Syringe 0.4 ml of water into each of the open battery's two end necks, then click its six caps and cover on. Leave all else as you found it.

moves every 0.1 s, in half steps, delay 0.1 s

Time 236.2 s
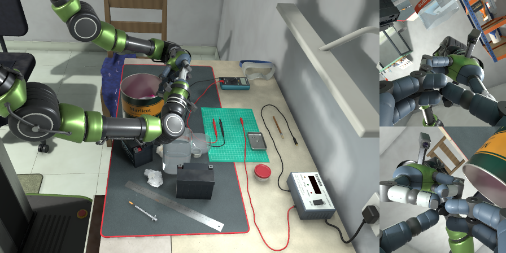C543 R496653474479521596441575471006t500488630i512511631m488510631e422620387 L499655472486509401578440484000t500508629i512496629m488491631e422620499

Rt500503498i500498499m500498499
hold
hold
hold
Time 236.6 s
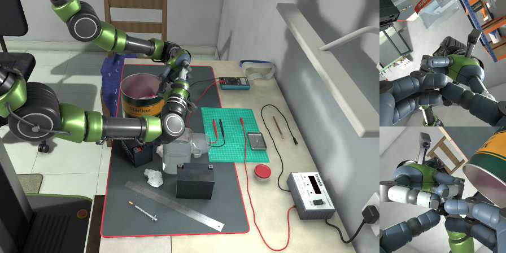C543 R496653474479521596441575471004t500489629i512510630m488509630e422620387 L499655472486509401578440484000t500508629i512496629m488491631e422620499

Rt500501500
hold
hold
Rm500499500 Lt500499500m500503499
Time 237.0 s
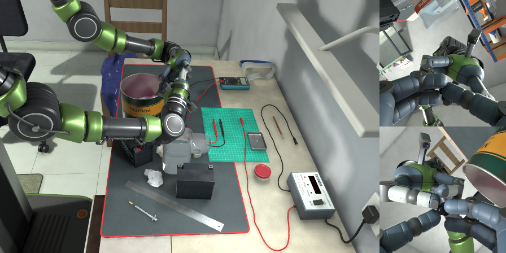C543 R496653474479521596441575471003t500489629i512510630m488508630e422620387 L499655472486509401578440484000t500508629i512496629m488491631e422620499

Lt500501500m500501500
Lt500502500i500498500m500498500
Ri500498499 Lt500503500i500497500m500497500
Rt500502499 Lt500504500i500495500m500495500
